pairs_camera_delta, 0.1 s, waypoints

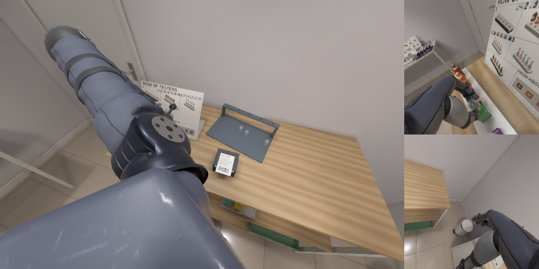R 469 378 -52, 0 63 77, 89 -36 29, 96, tips 15 -12 123, 21 106 124, 4 106 125, -13 107 122, -28 104 102. L -233 2 753, 5 49 87, 93 29 -22, 19, tips 15 -29 124, 24 -61 125, 6 -64 125, -10 -42 56, -22 -42 51. Base. Head 63 51. Camera 725, 0 -63 -77

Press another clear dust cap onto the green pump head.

R: position x=+0 y=+1 z=+1 | L: position x=+0 y=+2 z=+1 rotation rx=+0.5 ry=-0.2 rz=+0.1 grip=-14 thumb thumb_x=+3 thumb_y=-19 thumb_z=-5 index index_x=-2 index_y=+10 index_z=-3 middle middle_x=+0 middle_y=+9 middle_z=-3 ring ring_x=+0 ring_y=+0 ring_z=+0 little little_x=+1 little_y=+1 little_z=+1 | base forward=+0 left=+0 turn_left=+0.0 | head pan=-0.1 tilt=+0.0
